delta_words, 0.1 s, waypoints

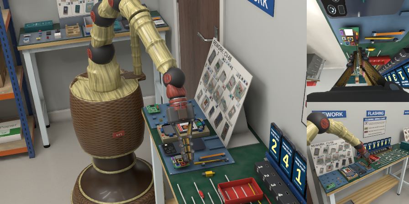R 60 918 1283, 12 82 -56, 98 -1 19, 5. Base. Camera 1782, -3 48 88, 100 7 0

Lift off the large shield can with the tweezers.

R down 3 ccw 1 open 10 B500499500
